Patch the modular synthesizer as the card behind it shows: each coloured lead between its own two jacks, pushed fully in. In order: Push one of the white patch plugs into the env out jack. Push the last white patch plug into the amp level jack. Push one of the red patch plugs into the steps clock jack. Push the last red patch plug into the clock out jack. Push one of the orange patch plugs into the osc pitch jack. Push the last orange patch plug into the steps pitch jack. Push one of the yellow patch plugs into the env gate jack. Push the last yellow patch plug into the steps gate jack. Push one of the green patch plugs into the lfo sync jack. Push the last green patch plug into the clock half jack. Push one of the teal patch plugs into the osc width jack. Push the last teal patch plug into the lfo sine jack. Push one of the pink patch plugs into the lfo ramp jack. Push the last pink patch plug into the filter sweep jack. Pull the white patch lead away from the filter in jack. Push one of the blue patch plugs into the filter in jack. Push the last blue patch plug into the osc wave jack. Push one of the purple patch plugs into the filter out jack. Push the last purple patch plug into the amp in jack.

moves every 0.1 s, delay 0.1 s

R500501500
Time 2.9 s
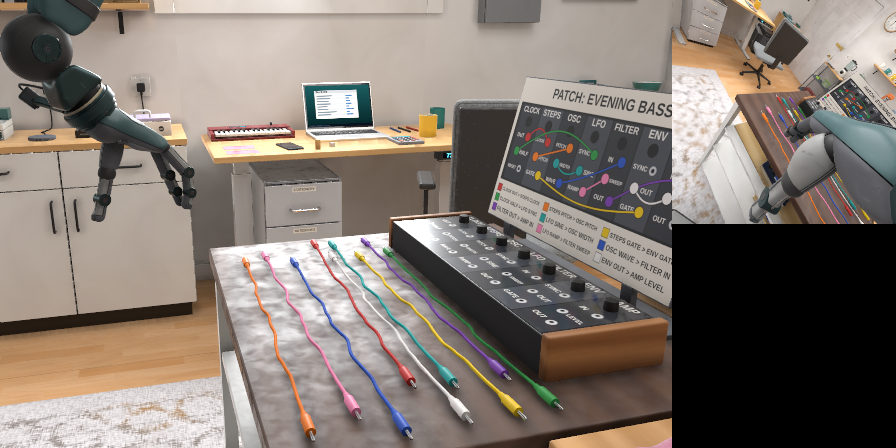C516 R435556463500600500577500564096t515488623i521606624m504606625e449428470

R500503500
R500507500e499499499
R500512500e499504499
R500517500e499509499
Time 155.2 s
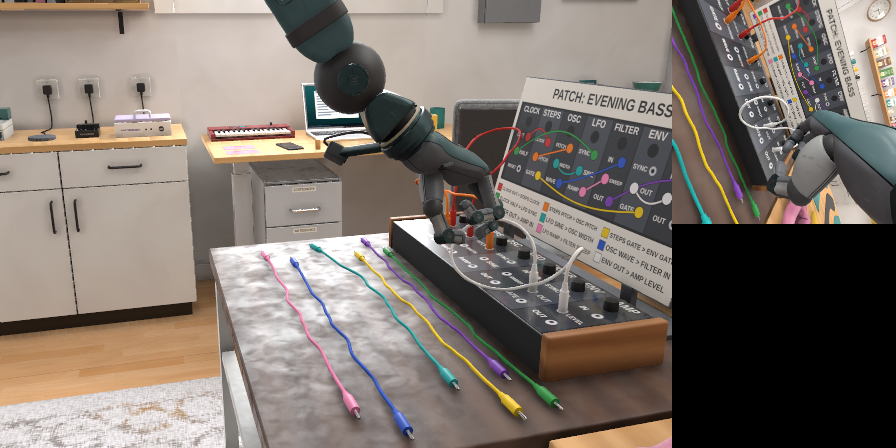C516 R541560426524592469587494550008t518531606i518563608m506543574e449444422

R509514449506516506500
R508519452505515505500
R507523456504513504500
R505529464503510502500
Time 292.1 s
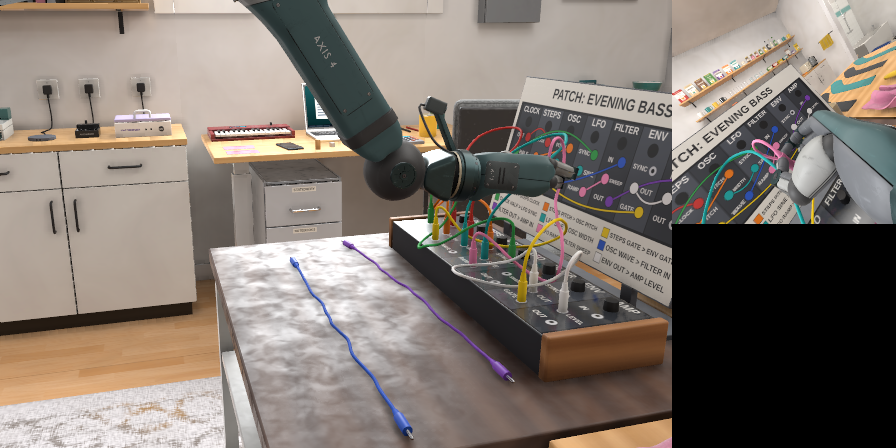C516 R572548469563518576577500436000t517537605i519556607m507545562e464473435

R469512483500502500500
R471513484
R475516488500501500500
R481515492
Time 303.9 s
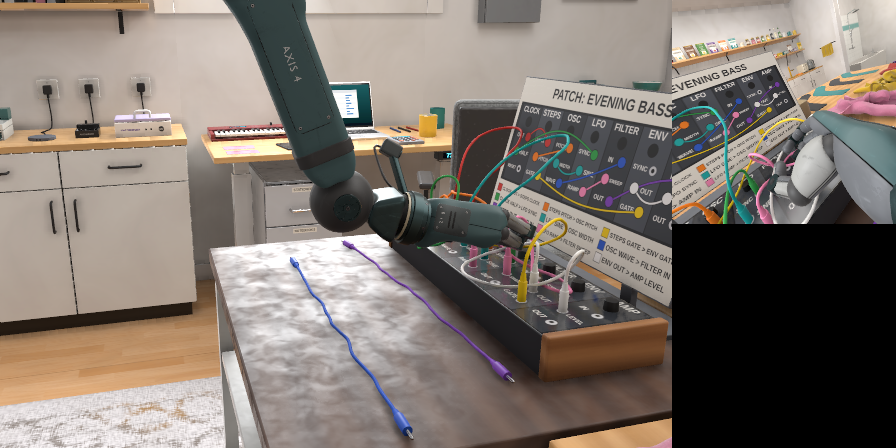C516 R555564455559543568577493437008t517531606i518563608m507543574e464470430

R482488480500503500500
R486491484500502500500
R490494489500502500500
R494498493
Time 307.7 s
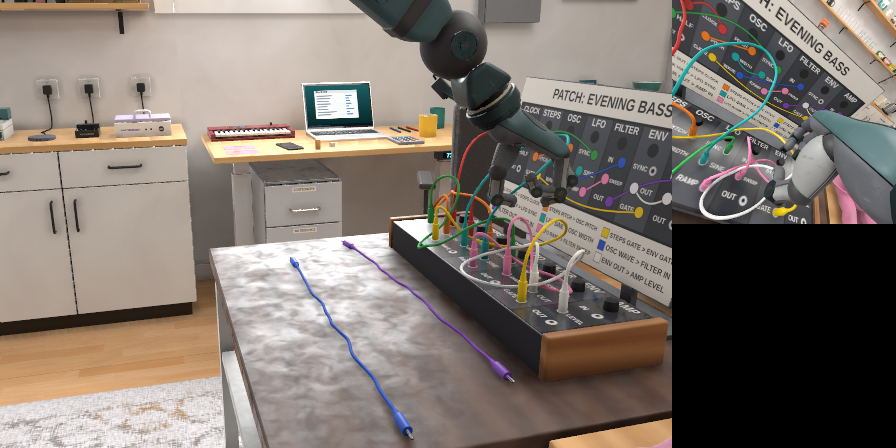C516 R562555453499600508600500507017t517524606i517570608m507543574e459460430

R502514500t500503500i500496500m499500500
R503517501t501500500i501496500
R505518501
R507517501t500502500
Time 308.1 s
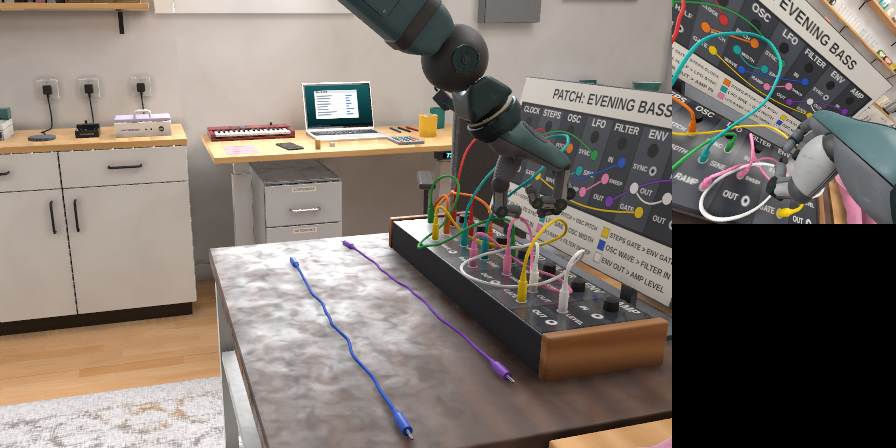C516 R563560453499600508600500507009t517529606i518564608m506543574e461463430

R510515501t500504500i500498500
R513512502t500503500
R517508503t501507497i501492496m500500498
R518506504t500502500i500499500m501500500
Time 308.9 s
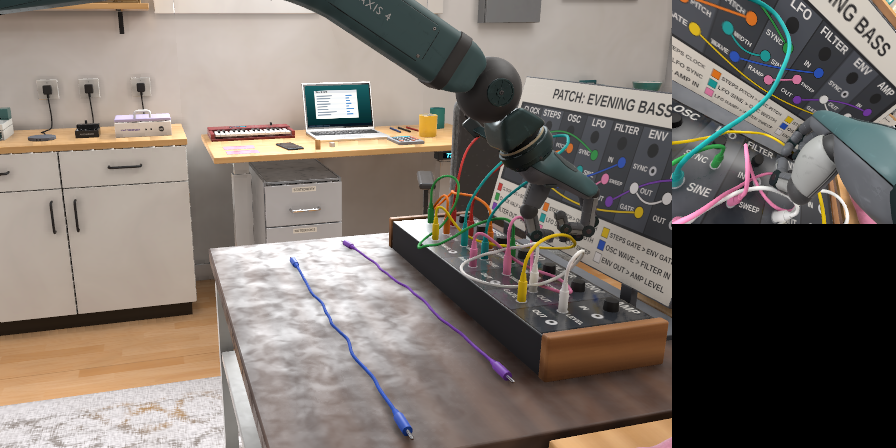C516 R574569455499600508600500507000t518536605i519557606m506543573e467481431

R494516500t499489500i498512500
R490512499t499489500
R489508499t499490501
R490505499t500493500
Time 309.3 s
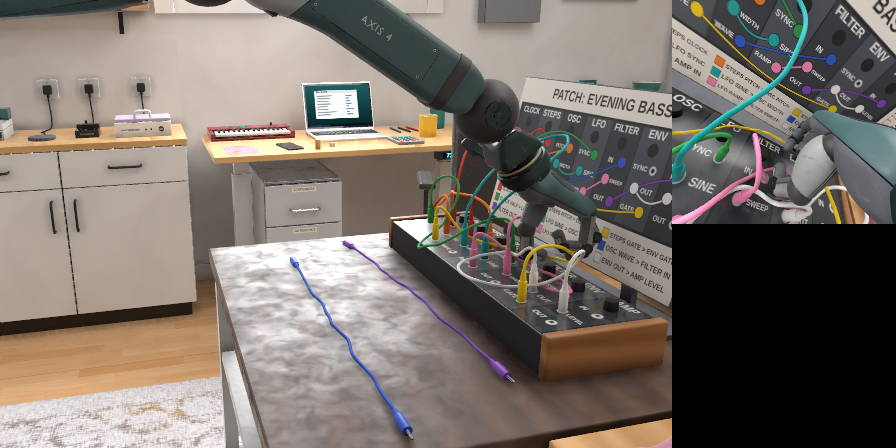C516 R572575455499600508600500507014t517526606i517568607m506543574e467483431

R491505499t499495500i500501500
R493507499
R496508500
R498509500t501498501
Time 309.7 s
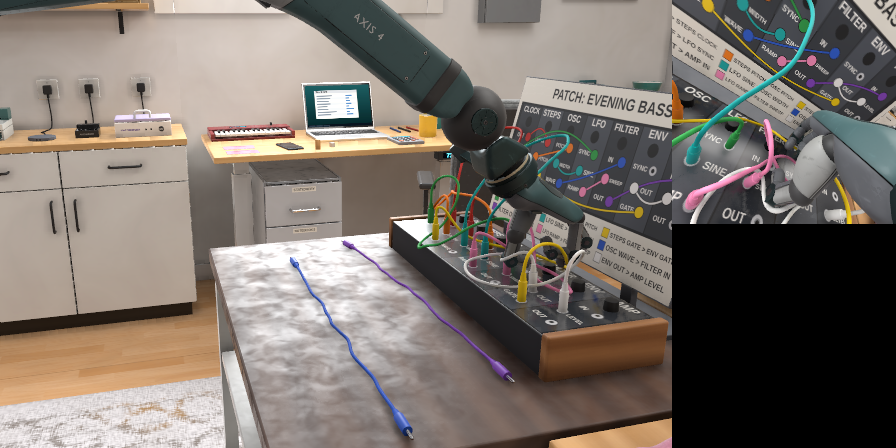C516 R569577454499600508600500507021t516521606i517571607m506543574e467480431

R499508500t501499501
R499507500
R499506500t502500501
R500506499
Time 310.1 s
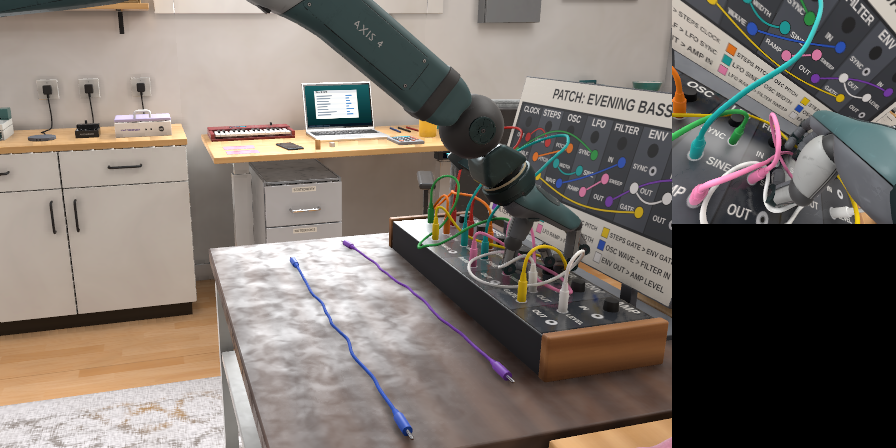C516 R568579455499600508600500507021t515521606i517571607m506543574e467481431

R500505499
hold
Rt502504499i500495500
hold
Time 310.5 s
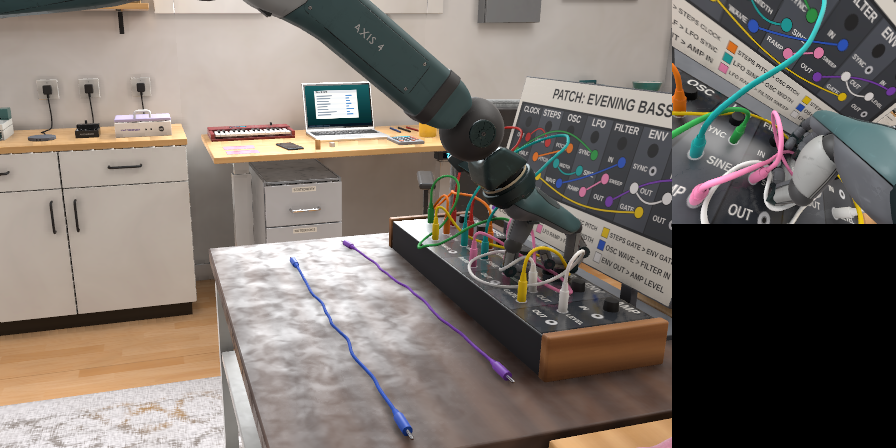C516 R568580455499600508600500507020t516522607i517571607m506543574e467482431

Rt502504499
Rt501502500i500495500
Rt501502500i501495500
Ri501495500
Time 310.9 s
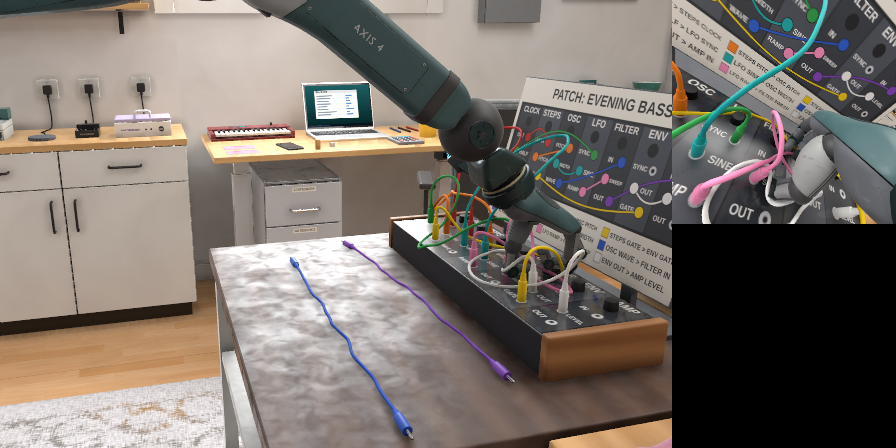C516 R568580455499600508600500507012t516527606i517566608m506543574e467482431

Rt502503500i501495500
Ri500495500
Rt501503501i500495500
Rt500503500i500494499
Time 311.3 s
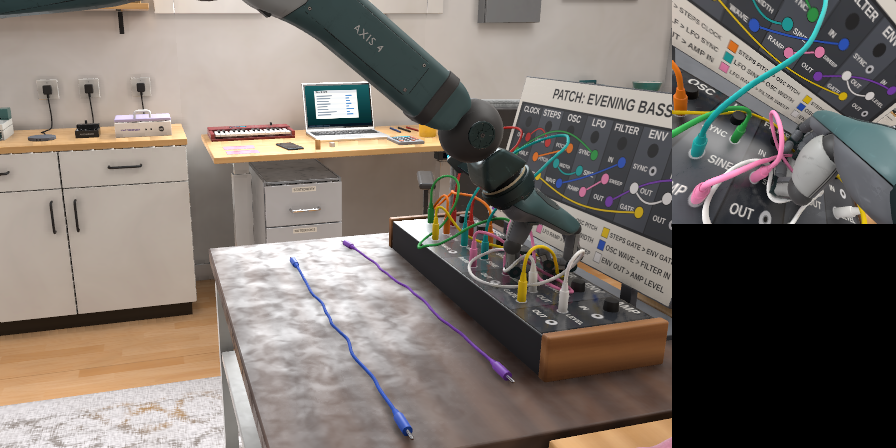C516 R568580455499600508600500507007t517530606i518561608m506543574e467482431

Rt501503500i501494499
Rt501504500i501494500
Rt501502500i501495500
Rt500498500i501495499
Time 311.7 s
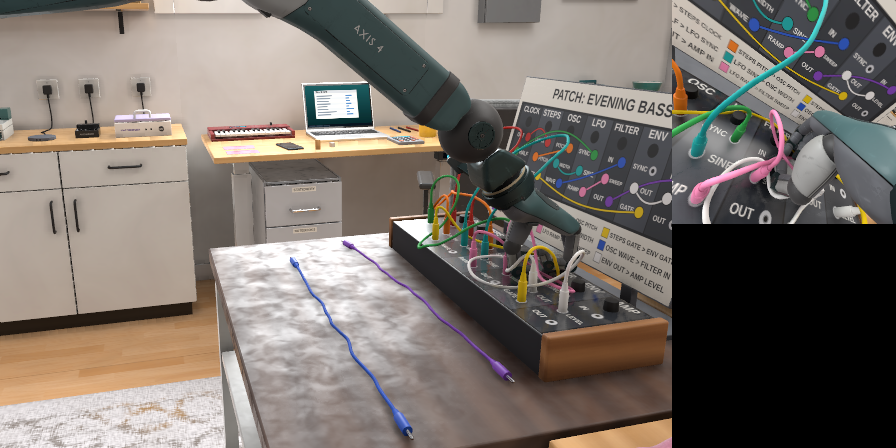C516 R568580455499600508600500507001t517534606i519556608m506543574e467482431

Ri501494498
hold
Rt500503499i500497498
Rt501511495i501492494m500500498
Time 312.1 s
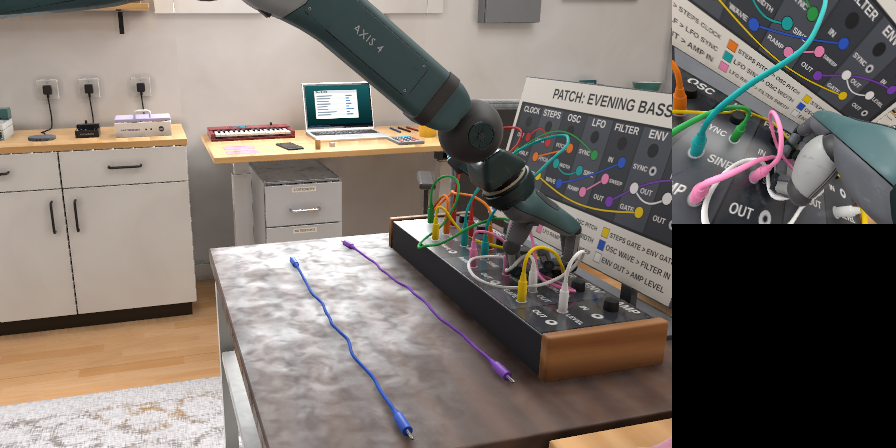C516 R568580454499600508600500507000t517532606i520551608m506543574e467482431

Rt502517491i503487490m500500497
Rt502518490i503485488m500500497
Rm500500497
Ri503485490m500500497
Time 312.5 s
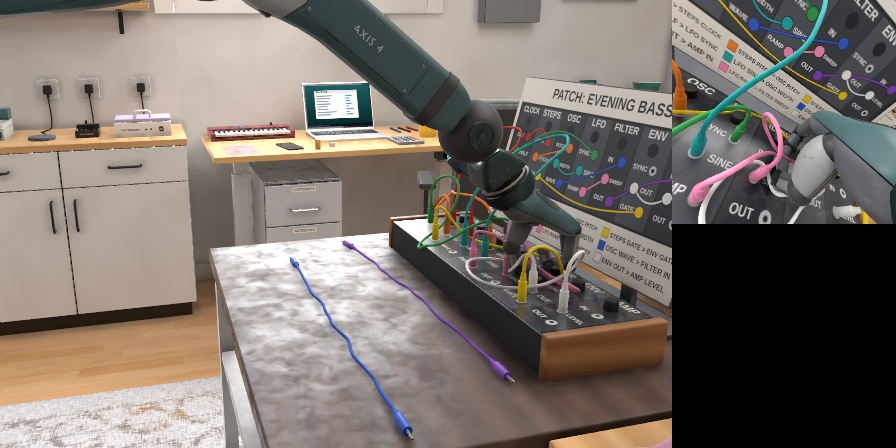C516 R568580454499600508600500507000t518536604i520549606m506543571e467482431

Rt502516492m500500497
Rm500500497
Rm500500497
Rt502517491m500500497
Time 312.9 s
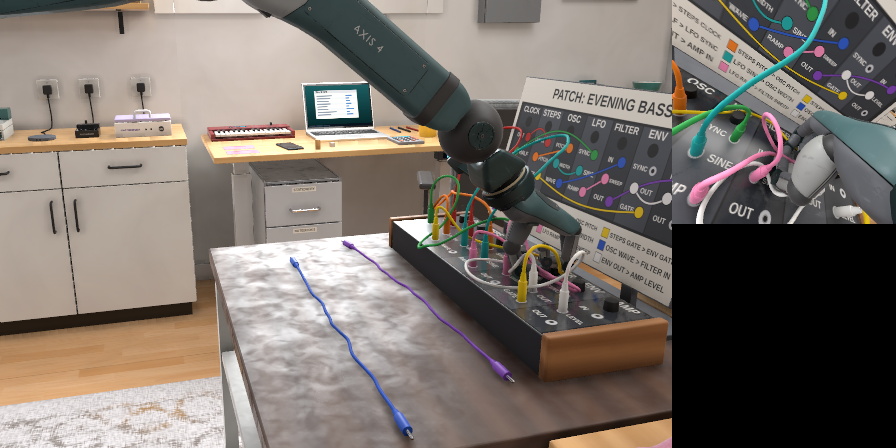C516 R568580454499600508600500507000t518537605i520549606m506543567e467482431

Rm500500497
R500500500
R500495500m500501498
R500488501
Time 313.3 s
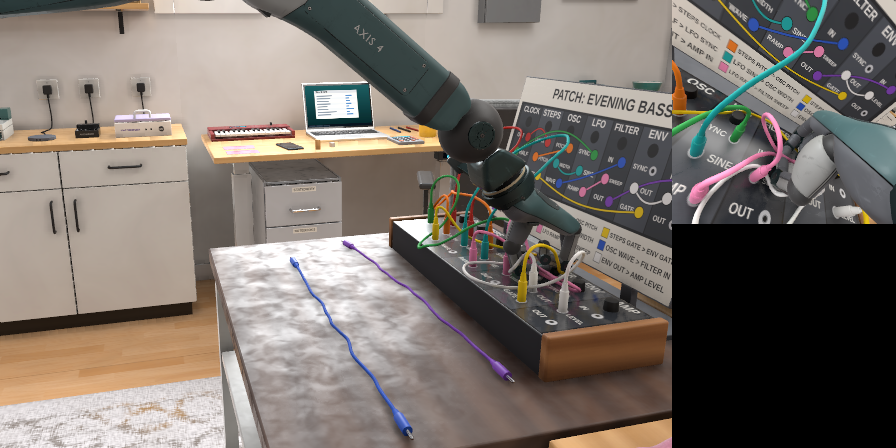C516 R568580454499600508600500507000t518537605i520549606m506543564e467482431

R500480501m500501499
R499474502m500501499
R498472502
R496472503500500500500
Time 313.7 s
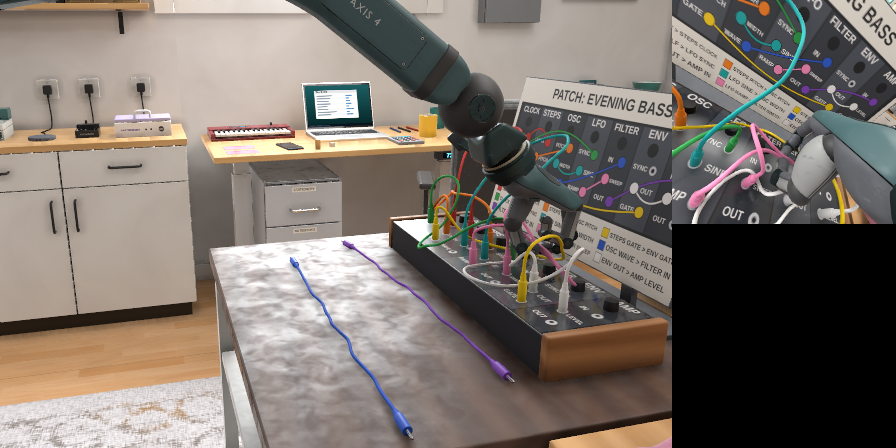C516 R568571455499600509600500507000t518537605i520549606m506545563e466476431

R493473505501500500500
R489474508
R485475509502501500500
R480478510503501501500
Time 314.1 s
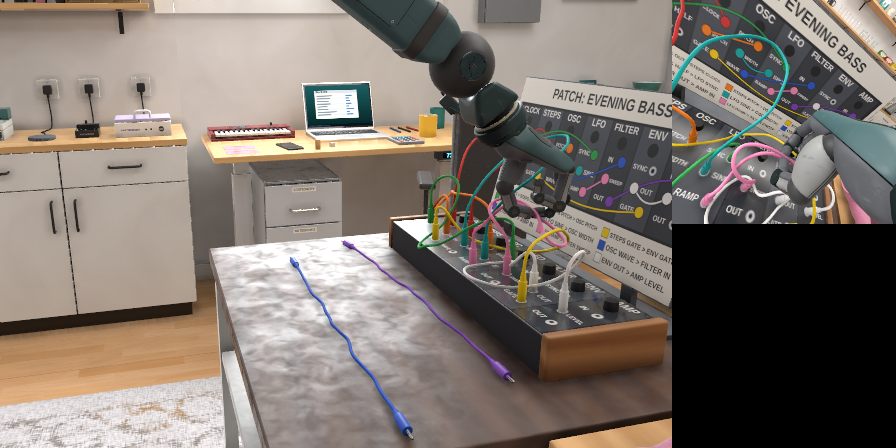C516 R564559457500600510600500507000t518537605i520549606m506545563e462466431

R473484510503502501500
R467491509504503500500
R463500507505504500500
R462507505506505500500
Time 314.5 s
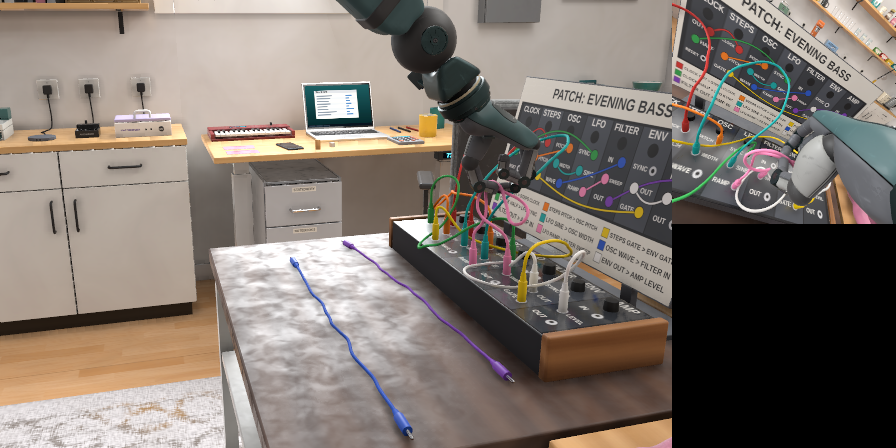C516 R553553461500599515600499503000t518537605i520549606m506545563e455454432

R463513503506505501500
R465517502505505501500
R469523502505505500500
R473527503505504500500
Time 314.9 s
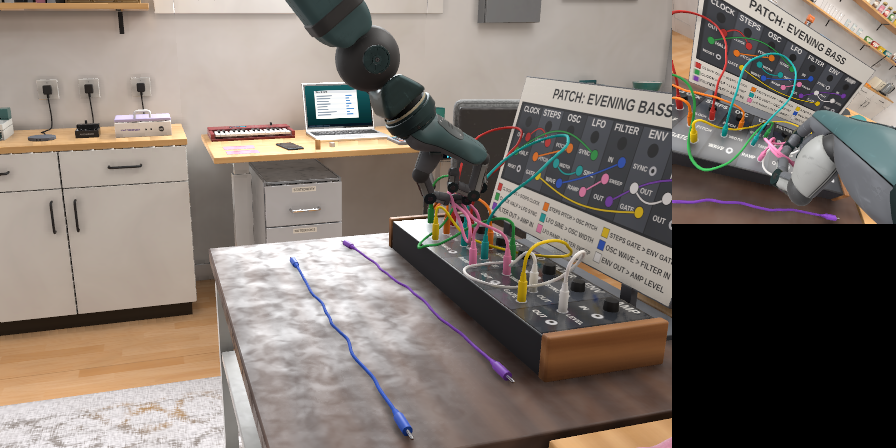C516 R538558462502597523600500495000t518537605i520549606m506545563e449446432

R480532502504504500500
R487533501503503500500
R492531501502502500500
R495525501502502500500
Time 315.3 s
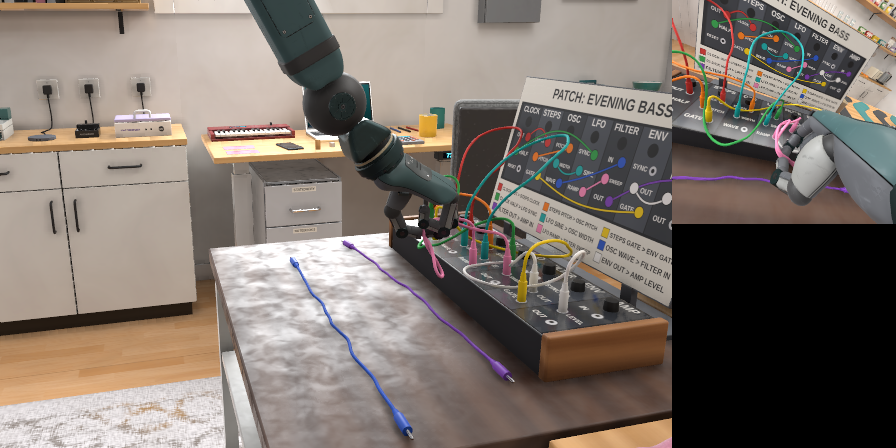C516 R530571463503596528600500490000t518537605i520549606m506545563e451449434

R497518500
R498512500501501500500
R500507500
R500504500
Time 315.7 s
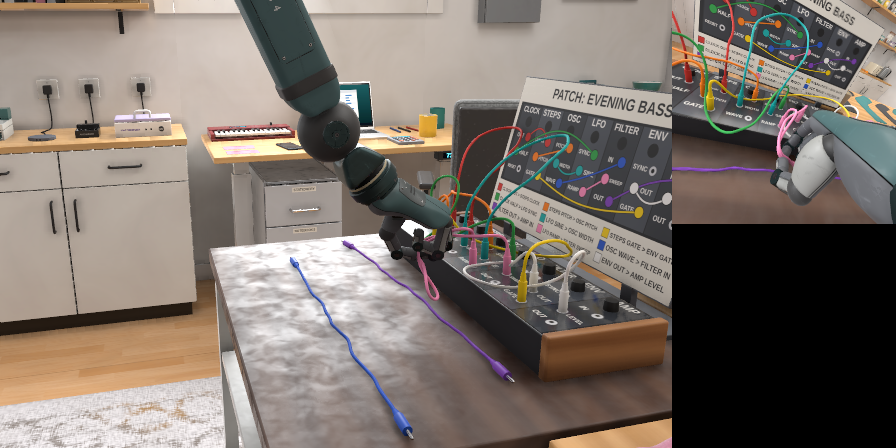C516 R529577463504595530599500488000t518537605i520549606m506545563e454454435

hold
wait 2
R500502500t502514493i503488492m500500501
Rt501504498i500501498m500501504
R500503500t500493501i498514501m500499506
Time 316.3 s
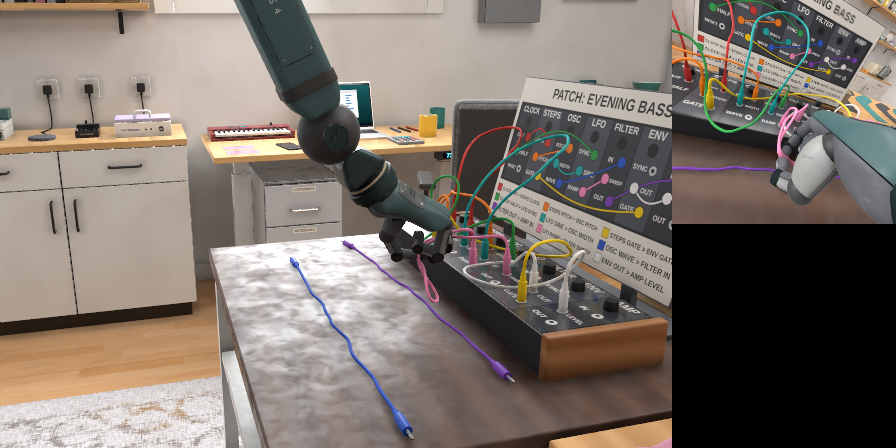C516 R529578463504595530599500488000t518537605i520549606m506545563e455455435

Rt500489502i498518501m500499507
R500502500t500487503i498518501
Rt500493501i499509501
R500496500t500498500i500502501m500499504
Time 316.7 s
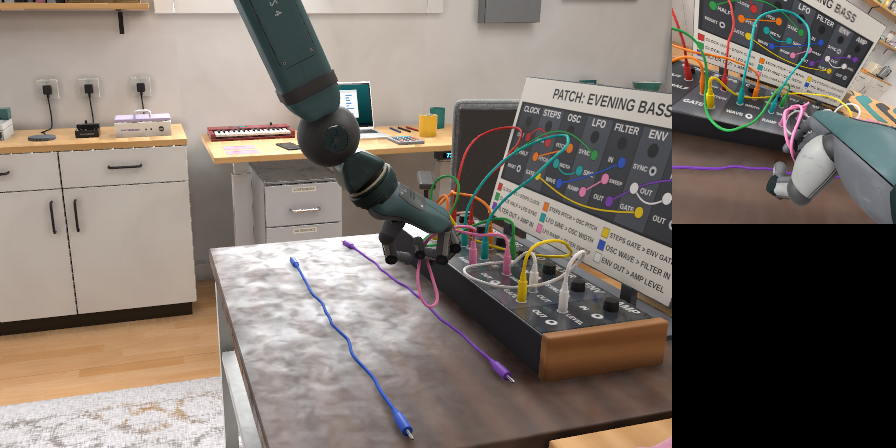C516 R529578463504595530599500488012t517528607i518566607m506544570e455455435

R500489500i500499500
R499482500499499500500
R497478501498498500500t500505500i500495500
R494475503497495501500t500504499i500496499
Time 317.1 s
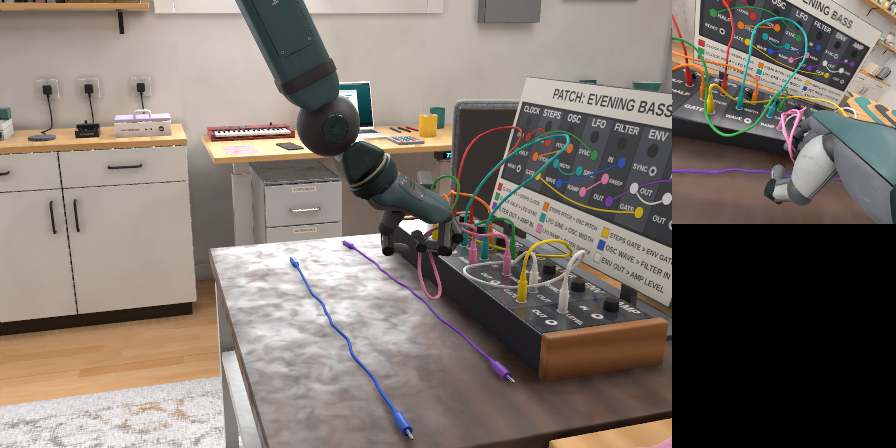C516 R529574463504595530599500489015t517526607i517568608m506543574e453452435

R491474504495493501500t500504500i500496500
R489476505493491501500t500503498i501496498
R488480505493490501500t501509496i502490496m500500497
R490485504494491501500t500499499i500498499m500501500
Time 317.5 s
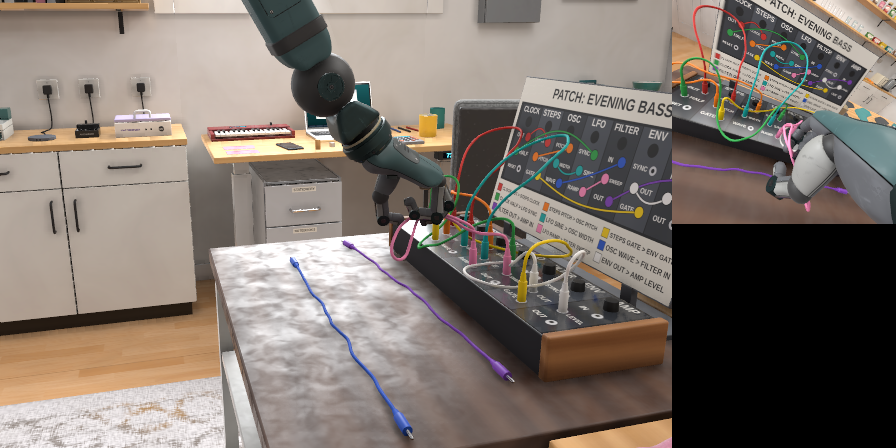C516 R525563464500597524600500498008t517530606i518564607m506543574e446444434

R493489503496494501500t500505498i501493497m500500499
R496493502498496500500t499496503i499503502m500500502
R497497501499498500500t500498502i499503502
R499500501t500496502i499505503
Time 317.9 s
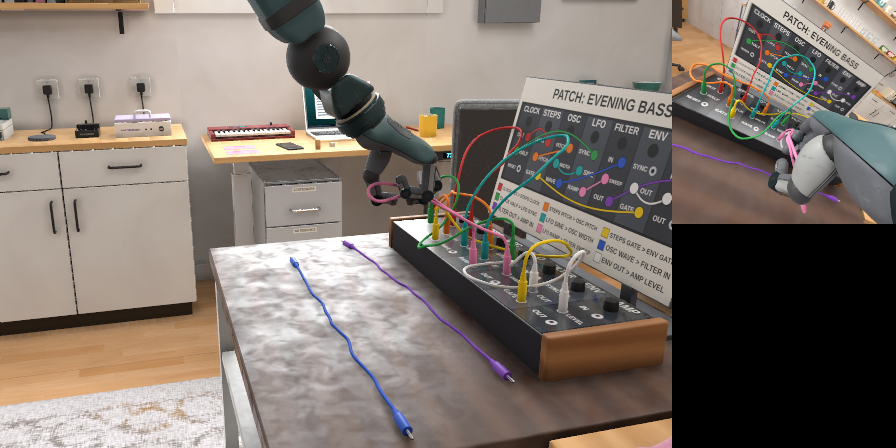C516 R522558465498599517600501507002t518534604i518560606m506543573e442440434

hold
hold
hold
R498504499t499489501i499513499
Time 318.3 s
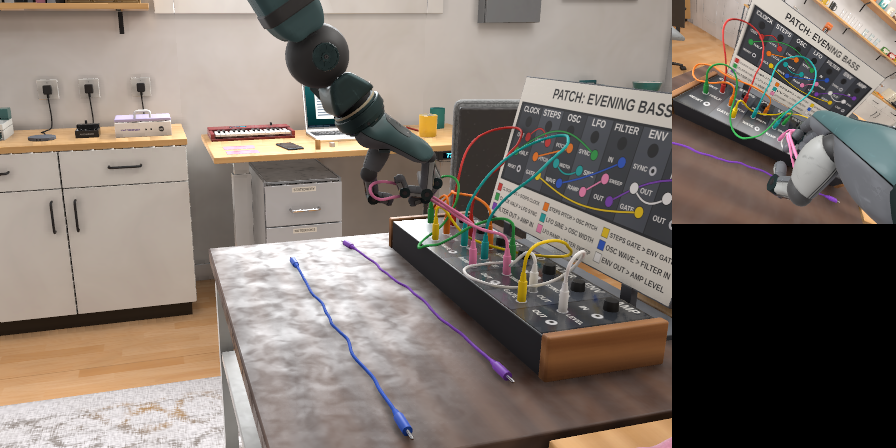C516 R522558465498599517600501508009t518531606i517565609m506543574e442439434

R496508497i498515498
R494513495500501500500t499490501i499515497
R492516493t499495499i499503499
R490516492i500497500
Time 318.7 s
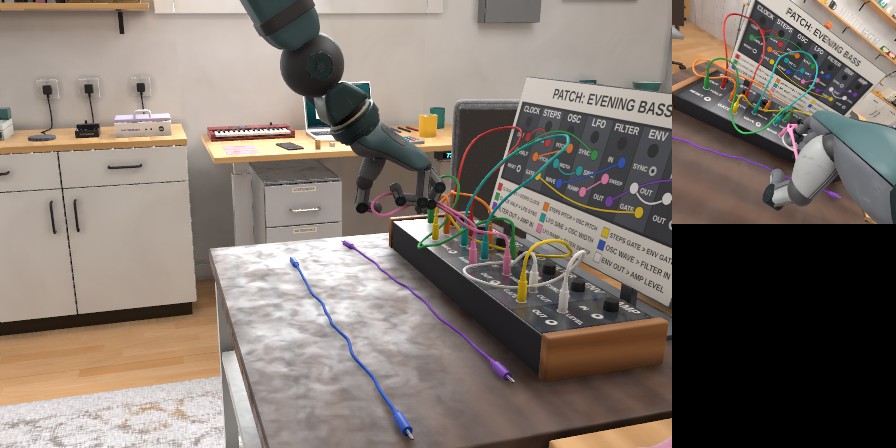C516 R520561464498599517600501507027t517520607i516580607m506543574e443440434

R489514492t500503499i500493501
R487511493500501500500i501495501
R485509493i501495500
R484507493i500497499
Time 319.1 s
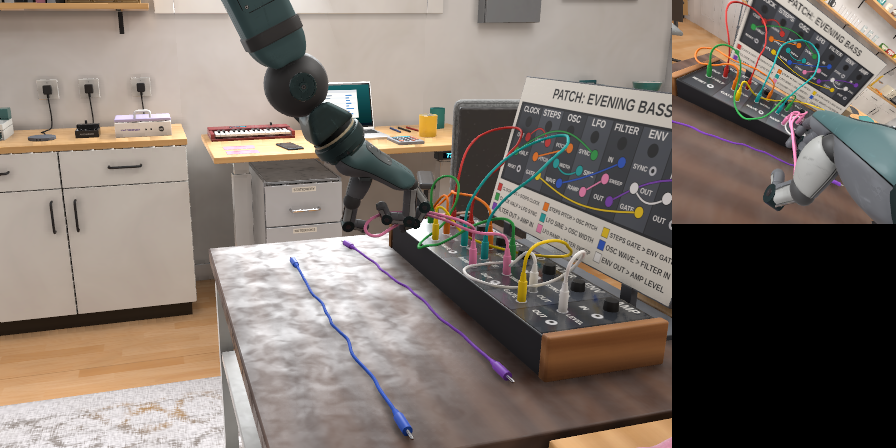C516 R515566461498599517600501506023t516521606i516574608m506543574e444441434

R483506493i500498500
R482504494t500503499i501494498m500500499
R482504494t500499500i500499500m500500501
R484504495t500499500
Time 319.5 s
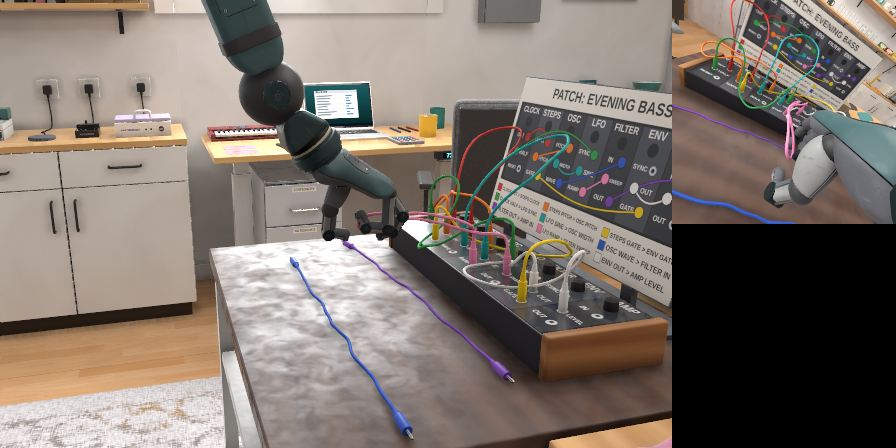C516 R508568458498599517600501506018t516524606i517570607m506543574e443440433

R488503495m500500501
R491503497
R494502498
R496502499
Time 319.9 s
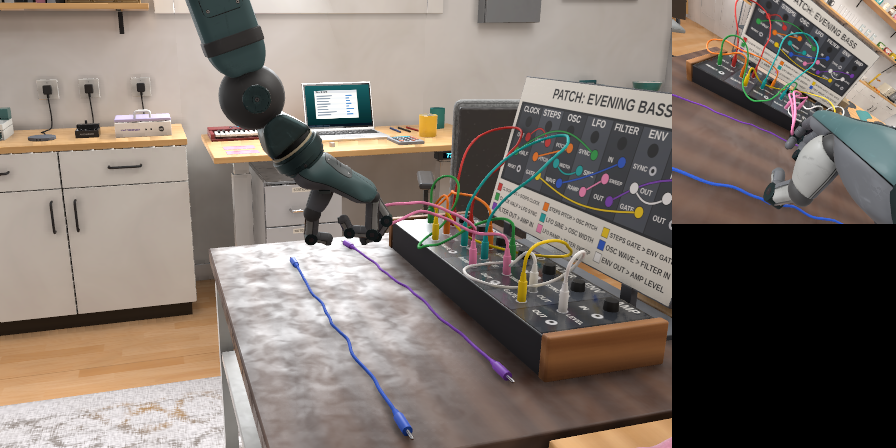C516 R504569456498599516600501506020t516522606i517572607m506543575e442438432

hold
hold
hold
R493501498t501504500i501495500
R485501497
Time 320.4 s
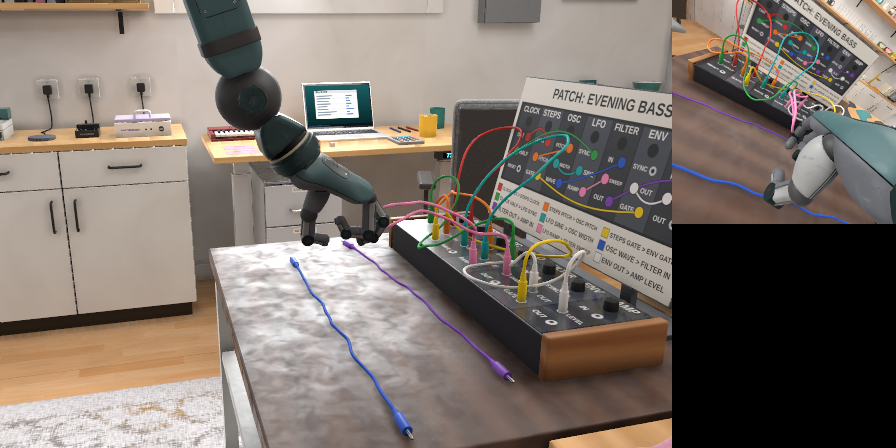C516 R503569456498599516600501506020t516522606i517572607m506543575e442438432

R476502498t501504500
R472503502501499500500t500503500i500495500
R474506512502497500500
R479509522502496500500t500498500i499500500
